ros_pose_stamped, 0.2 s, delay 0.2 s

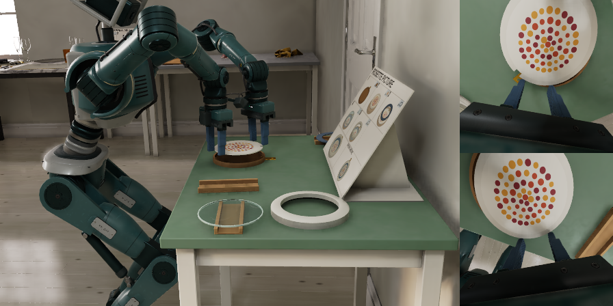R 358 -179 57, -3 -4 -100, 57 -82 1, 47. L 486 -89 58, 2 3 -100, -59 81 1, 46. Base. Camera 438 -1554 468, -3 96 -29, 100 2 -4
right_pose: {position: {x: 0.3576, y: -0.1788, z: 0.0571}, orientation: {x: 0.953, y: 0.301, z: -0.020, w: 0.013}}
right_gripper: {position: 0.0466}
left_pose: {position: {x: 0.4856, y: -0.0885, z: 0.0580}, orientation: {x: -0.311, y: 0.950, z: 0.009, w: 0.016}}
left_gripper: {position: 0.0459}
base: {forward: 0.0000, left: 0.0000, turn_left: 0.000}

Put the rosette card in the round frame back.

right_pose: {position: {x: 0.3650, y: -0.1733, z: 0.0595}, orientation: {x: 0.951, y: 0.310, z: -0.002, w: 0.005}}
right_gripper: {position: 0.0459}
left_pose: {position: {x: 0.4766, y: -0.0973, z: 0.0569}, orientation: {x: -0.309, y: 0.951, z: 0.002, w: 0.000}}
left_gripper: {position: 0.0457}
base: {forward: 0.0097, left: 0.0356, turn_left: -0.046}
